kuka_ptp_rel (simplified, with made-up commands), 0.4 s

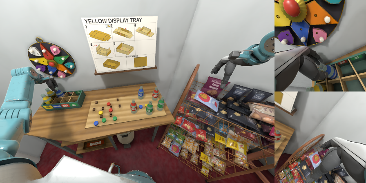R joints 74 39 -41 97 50 -99 36, 565 -254 338, 0 0 -100, 100 0 0, 96, tips 15 -12 123, 21 106 124, 4 106 125. L joints 33 52 19 53 30 -65 3, 448 738 140, 3 -1 -100, -73 -68 -2, 36, tips 15 -21 125, 21 -72 125, 4 -72 125. Torso joints 384. Base. Camera 123 22 595, 69 19 -70, 26 -96 0

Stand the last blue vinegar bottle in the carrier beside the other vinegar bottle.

L: PTP_REL {A1 -5.13, A2 -0.66, A3 2.06, A4 15.57, A5 0.72, A6 -9.68, A7 4.82}
L: GRIP(36.4)
